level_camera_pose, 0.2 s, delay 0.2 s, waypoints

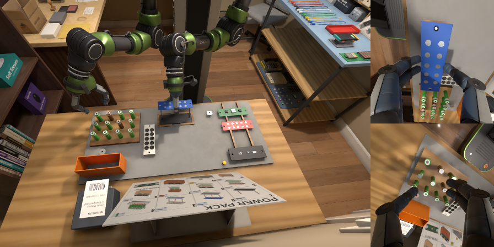R -336 524 418, 0 100 0, 72 0 69, 56, tips 0 -37 145, 12 36 147, -12 36 147. L -24 558 464, -1 100 2, 12 2 -99, 44, tips 0 31 145, 12 -30 147, -12 -30 147. Base. Camera 688, 3 84 55, 100 -3 0
R416631354500600500572500569056t500500500i500500500m500500500 L494640366499600502512502401044t500500500i500500500m500500500 B500500500

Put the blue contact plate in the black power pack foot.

L494643366499600502512502401029t500494499i500505499m500505499 B501499500
